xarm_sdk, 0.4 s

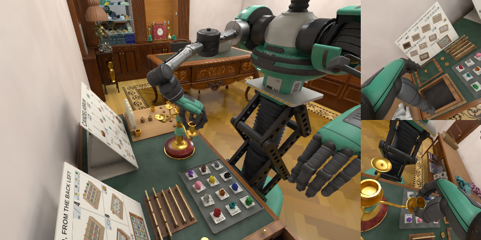R 471 58 207, 0 0 -100, -94 35 0, 21, tips 16 30 124, 24 67 125, 6 66 125, -10 43 56, -22 41 51. L 395 430 314, 0 1 -100, -100 0 0, 96, tips 15 12 123, 21 -106 124, 4 -106 125, -13 -107 122, -28 -104 102. Base. Camera 734 544 579, -34 -77 -53, -91 41 0
right.set_servo_cartesian([471.2, 57.6, 207.0, 179.9, -0.2, -110.2])
right.set_gripper_position(189)
right.move_thumb(15.8, 30.4, 123.7)
right.move_index(24.1, 67.2, 125.1)
right.move_middle(5.9, 66.4, 124.8)
right.move_ring(-9.9, 43.0, 55.7)
right.move_little(-21.6, 41.4, 50.6)
left.set_servo_cartesian([395.1, 429.8, 314.5, 179.9, 0.4, -90.1])
left.set_gripper_position(850)
left.move_thumb(15.1, 12.0, 123.1)
left.move_index(21.1, -105.7, 124.2)
left.move_middle(4.0, -106.2, 125.3)
left.move_ring(-12.5, -106.9, 121.5)
left.move_little(-28.1, -104.4, 102.2)
base.move(0.0, 0.0, 0.0)

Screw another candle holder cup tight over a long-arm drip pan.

right.set_servo_cartesian([471.3, 57.4, 198.9, 180.0, -0.1, -110.2])
right.set_gripper_position(52)
right.move_thumb(17.3, 44.1, 119.6)
right.move_index(22.7, 58.6, 123.0)
right.move_middle(5.9, 59.8, 122.6)
right.move_ring(-10.2, 42.6, 55.9)
right.move_little(-20.8, 40.6, 51.3)
left.set_servo_cartesian([394.7, 429.7, 314.6, 179.9, 0.4, -90.1])
